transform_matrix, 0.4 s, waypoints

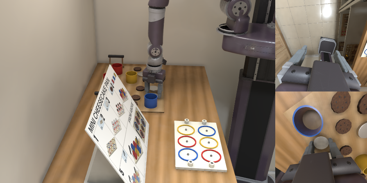R 185 -491 884, 0 0 -100, -3 -100 0, 50. L 442 211 1093, 0 0 -100, 0 -100 0, 94. Base. Camera 1437 -150 1594, -84 -28 -47, -32 95 0
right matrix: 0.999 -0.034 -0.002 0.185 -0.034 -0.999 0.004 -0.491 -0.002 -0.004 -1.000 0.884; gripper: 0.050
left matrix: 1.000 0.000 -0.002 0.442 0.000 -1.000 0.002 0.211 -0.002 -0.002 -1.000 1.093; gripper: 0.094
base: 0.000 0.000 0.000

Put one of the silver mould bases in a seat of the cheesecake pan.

right matrix: 0.999 -0.035 -0.002 0.185 -0.035 -0.999 0.004 -0.491 -0.002 -0.004 -1.000 0.894; gripper: 0.044
left matrix: 1.000 0.000 -0.001 0.442 0.000 -1.000 0.001 0.212 -0.001 -0.001 -1.000 1.093
